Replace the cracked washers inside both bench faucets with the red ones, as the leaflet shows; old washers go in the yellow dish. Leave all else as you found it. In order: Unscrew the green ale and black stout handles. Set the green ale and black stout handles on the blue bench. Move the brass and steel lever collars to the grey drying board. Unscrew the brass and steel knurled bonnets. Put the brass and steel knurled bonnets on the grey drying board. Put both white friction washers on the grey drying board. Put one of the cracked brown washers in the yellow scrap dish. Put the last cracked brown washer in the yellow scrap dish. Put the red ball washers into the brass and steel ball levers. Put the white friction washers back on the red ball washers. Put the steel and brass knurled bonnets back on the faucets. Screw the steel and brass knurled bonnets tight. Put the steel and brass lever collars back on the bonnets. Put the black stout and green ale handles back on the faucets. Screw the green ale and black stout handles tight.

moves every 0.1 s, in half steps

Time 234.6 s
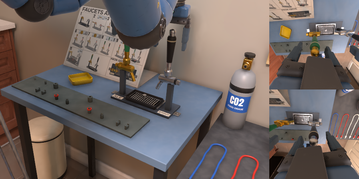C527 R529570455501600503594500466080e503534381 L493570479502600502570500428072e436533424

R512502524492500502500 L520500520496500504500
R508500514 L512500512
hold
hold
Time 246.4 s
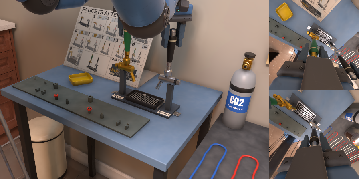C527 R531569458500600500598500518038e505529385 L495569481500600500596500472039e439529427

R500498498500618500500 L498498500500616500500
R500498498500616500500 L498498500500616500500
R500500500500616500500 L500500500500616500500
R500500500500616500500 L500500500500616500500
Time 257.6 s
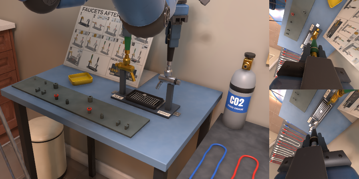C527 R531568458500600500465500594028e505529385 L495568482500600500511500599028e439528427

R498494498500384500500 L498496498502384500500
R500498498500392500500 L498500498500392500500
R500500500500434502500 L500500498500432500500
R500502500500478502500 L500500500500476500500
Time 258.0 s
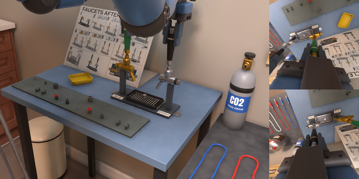C527 R531568458500600500417500556028e505529385 L495568481500600500450500586028e439529427

R500500500500496500500
hold
hold
hold
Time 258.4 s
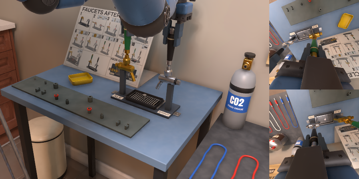C527 R531568458500600500416500555028e505529386 L495568481500600500450500586028e439529427

R500498496 L498498498
R500498496 L498498498
hold
hold
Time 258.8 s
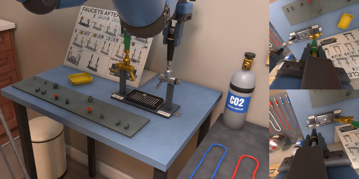C527 R531568458500600500417500555028e505529385 L495568481500600500450500586028e439529427

R500478498510518498500 L500478500506514494500
R504462496518538496500 L498458502514530488500
R510464484520556496500 L486450504522544486500
R514476470520570500500 L472454504526558488500
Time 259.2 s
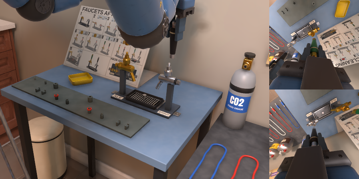C527 R533562456504599512439493579028e504533381 L493559482511599511474492596028e436533424

R520498454516576504500 L458466504524564492500
R526520444510578508500 L448484504522566500500
R524530452504578510500 L438506506520568508500
R518532462500578512500 L434522506516568514500
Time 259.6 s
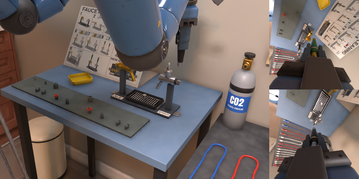C527 R537566445507599515495485599028e503541371 L481558483517596520524476594028e426541420

R514536464496578514500 L442536504510568518500
R514542462492580514500 L452544500504568522500
R514544464490580512500 L458554498498568524500
R514546464490580510500 L462560498492570522500
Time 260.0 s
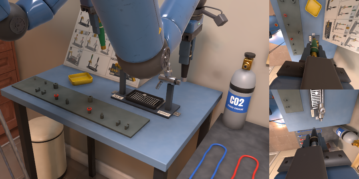C527 R540575437504600506554493584028e504544367 L470568483511598514571483568028e420545418

R512550468492580510500 L466566496490570522500
R508550476492580508500 L472568496488570520500
R506552480494580504500 L478570496490570514500
R506556482498580502500 L482570498492570510500
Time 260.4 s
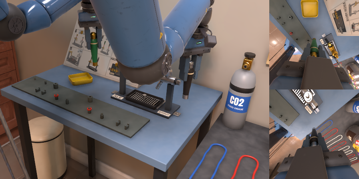C527 R542587432500600500593500537028e504545364 L464584483502600502598498522028e418545418

R506560484500580502500 L484574498496570506500
R504560488500578500500 L488574498498570502500
R502562492500580500500 L492576498500570500500
R502562494500578500500 L496576500500568500500
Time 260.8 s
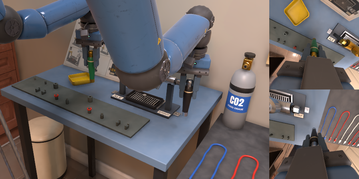C527 R543601429500600500597500477028e504547361 L462601483500600500595500469028e417546417

R502558496500568500500 L498568500500556500500
R500554498500554498500 L500556500500538500500
R500540500500532498500 L500540500502520500500
R500526500502510500519 L500524500502506500519
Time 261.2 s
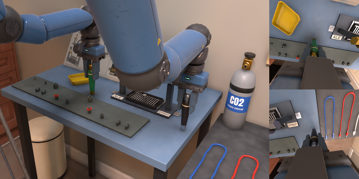C527 R543612429500600499585499447028e504547360 L462613483500600500584500446028e417546417

R500512500 L498510498
R498504498500500500500
hold
R500498500
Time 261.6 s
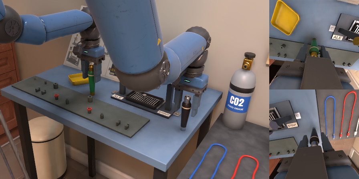C527 R543613429500600500584500447047e504547360 L462614483500600500585500447047e417546417

hold
hold
hold
hold
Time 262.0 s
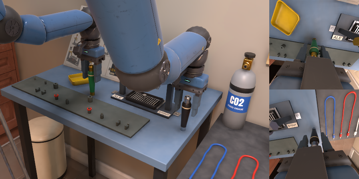C527 R543613429500600500585500447047e504547360 L462614483500600500585500447047e417546417

L500500500
R500500502 L502500502
R502500502
hold
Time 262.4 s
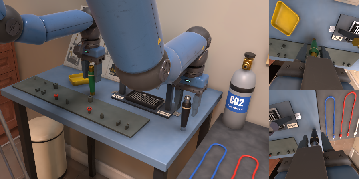C527 R544613429500600500585500447047e504547361 L462614483500600500585500447047e417546417

hold
hold
hold
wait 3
R500480500 L500478500
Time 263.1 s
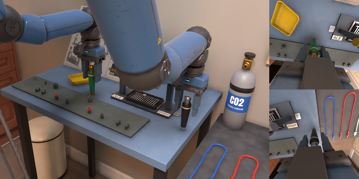C527 R544613429500600500585500447047e504547361 L462614483500600500585500447047e417546417

R500458498 L498456500
R498448498 L498448498
R498448498500500500482 L498448498500500500482
R500448500 L500444500
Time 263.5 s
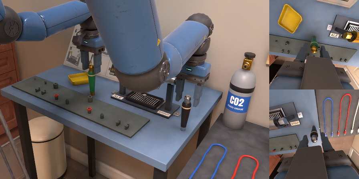C527 R544603429500600500585500447047e504547360 L462603483500600501585500447047e416546417

R500446504 L504440500
R492434520 L516430500
R484426536 L534422498498500500500
R474432556 L560432498
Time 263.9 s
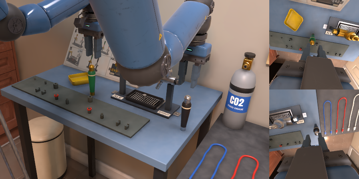C527 R542589433500600500585500447029e504545364 L466588483500600500585500447029e419544419

R466446572 L582450498
R462468584 L596472496
R462486586 L600488495
R470500570 L584500496
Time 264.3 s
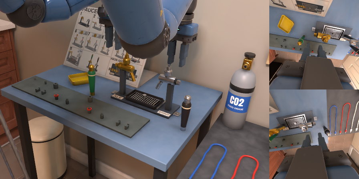C527 R534581451500600499585500447029e504536378 L486581482500600500585500447029e432535424

R478508548 L560506496
R486512526 L534512496
R492512510 L514512498
R498508502 L502510500
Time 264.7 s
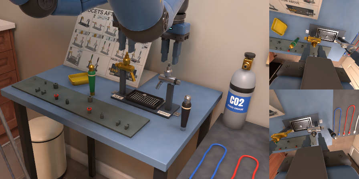C527 R531583458500600499585500447029e504531383 L495583481500600500585500447029e438531426

R500506498 L500506500
L500504500
hold
hold
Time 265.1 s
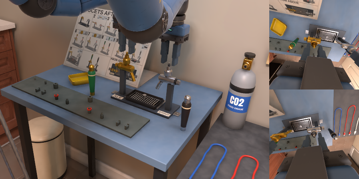C527 R531584458500600500585500447029e504531383 L495584481500600500585500447029e438531426

hold
hold
R500510500 L498510498
R500520500 L500520498
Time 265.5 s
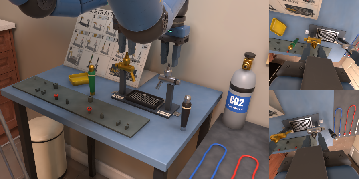C527 R531586458500600500585500447029e504531383 L495586481500600500585500447029e437531426

R500520500 L500522498
R500518500 L502516500
L500510500
hold
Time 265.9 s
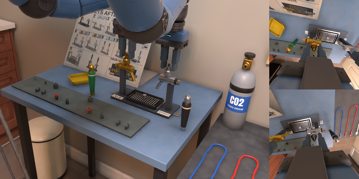C527 R531589458500600500585500447029e504532383 L495589481500600500585500447029e437531425

hold
R498500500500500500472 L500498500500500500472
hold
hold
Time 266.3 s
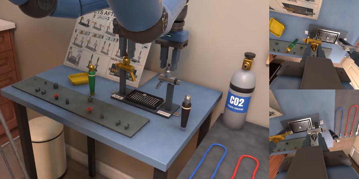C527 R531589458500600500585500447029e504532383 L495589481500600500585500447017e438531426

hold
hold
hold
hold
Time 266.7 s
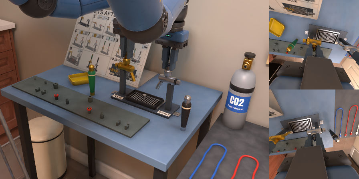C527 R531589458500600500585500447015e504532383 L495589481500600500585500447015e438531426

hold
hold
hold
R500478500 L498480498
R500460498 L498462498
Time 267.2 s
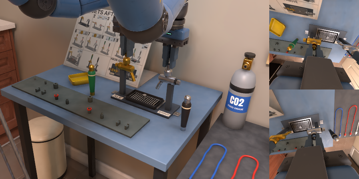C527 R531586458500600500585500447015e504532383 L495586481500600500585500447015e437531425

R498454494 L498454496
R496462486 L498458490
R492488472 L496480474
R486520456 L492510460
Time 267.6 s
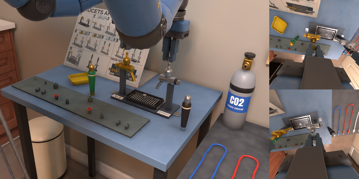C527 R530581454500600500585500447015e503534381 L494580478500600500585500447015e437533424

R482548444 L490540446
R482566438 L488560438
R482576436 L488572438
R480578440 L488576444
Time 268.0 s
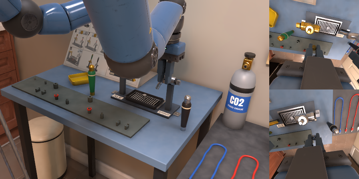C527 R525596441500600500585500447015e499544368 L492594465500600500585500447015e431541415

R482580444 L490580450
R484582448 L492584456
R484586452 L492588464
R486586458 L494590472
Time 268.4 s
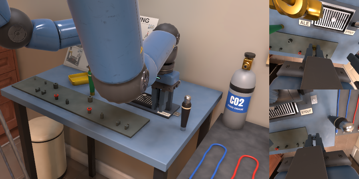C527 R522615429500600500585500447015e494551356 L490613455500600500585500447015e427546408

R492582470 L496582482
R496574482 L498570492
R498552492 L500550498
R498530498502500500514 L500528500500500500514
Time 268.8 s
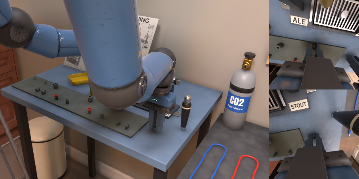C527 R521629426500600500585500447015e493552353 L489627454500600500585500447015e428546408

R500512500 L500512500
R500502500
hold
hold
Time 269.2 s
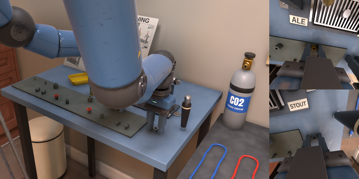C527 R521630426500600500585500447029e494552353 L489628454500600500585500447029e428545408

hold
hold
hold
hold
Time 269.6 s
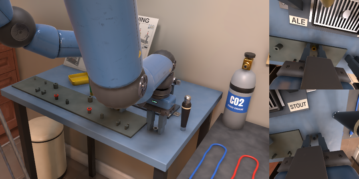C527 R521630426500600500585500447029e494552353 L489628454500600500585500447029e428545408

R500480500500504500512 L500480500500508500512
R500458500500514500500 L500458500500520500500
R500438502500534500500 L500444500500542500500
R500426502498550500500 L500438502500564500500
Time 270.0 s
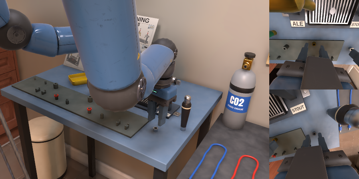C527 R521620426500600500573500432034e493552352 L489618454500600500569500428041e426547407

R502416506500560500500 L500434504500574500500
R502412510500564500500 L502432508500576500500
R504414514498566500500 L502434512500576500500
R506416520500566500500 L502436516500576500500
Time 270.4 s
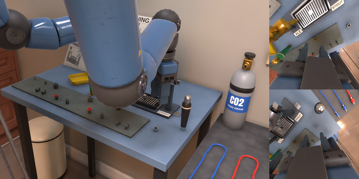C527 R522600429500600500532500405041e494552354 L490604456501600500518500402041e426547407

R508418528500566500500 L504438520500576502500
R510422534500566502500 L506440524500576502500
R514430542502568500500 L506444530500578500500
R516438550502568500500 L506446536500578500500
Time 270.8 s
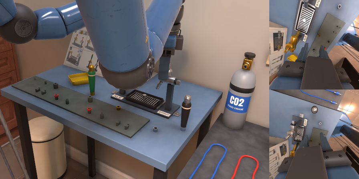C527 R524584437501600501481501402041e497547363 L491590462500600500460500408041e429544411

R518452562500566500500 L508452540500576500500
R520466570498566502500 L508460544500576500500
R520484570498566502500 L510466552500576500500
R518500564500564500500 L512472560500576500500
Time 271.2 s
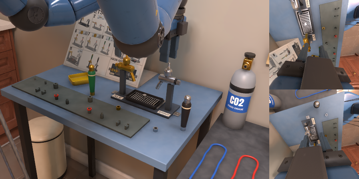C527 R529578452500600500436499423041e502537377 L493582473500600500416500445041e434538418

R514516550500554500500 L510484554500570500500
R510526534502538500500 L508500542500560500500
R506530516502524498500 L504516526502544500500
R502528504502512498500 L502522512502526500500
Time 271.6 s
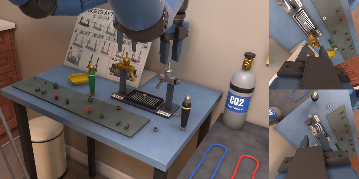C527 R531584459500600500418500443041e504531384 L495583481500600500402500483041e437531425

R500522498500504500500 L500520504500512500500
R500514498 L500516500
R500508500 L500512500
R500506500 L500508500
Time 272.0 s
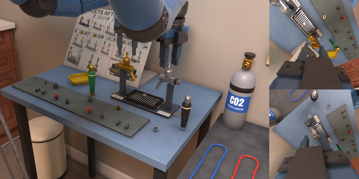C527 R531587458500600499418500443041e504531384 L495587481500600500401500486041e438531426

hold
hold
hold
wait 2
R498510500 L500510498
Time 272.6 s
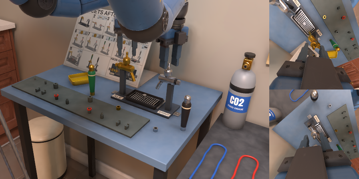C527 R531587458500600500418500443041e504531383 L495587481500600500401500486041e438531426

R498520500 L500520498
R500522498 L500522500
R500518500 L500518500
R500516500 L500516500
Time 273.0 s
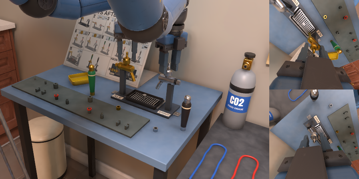C527 R531592458500600499418500443041e504531383 L495592481500600500401500486041e438531426

R500514500502500500500 L500516500
R500508500 L500510500
R500504498
hold
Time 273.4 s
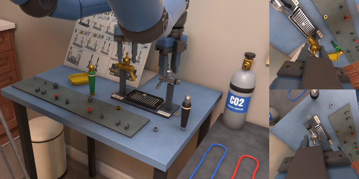C527 R531594458500600500418500443041e504532383 L495594481500600500401500486041e438531426

R500498500500500500460 L500498498502500500460
R500498500
hold
hold
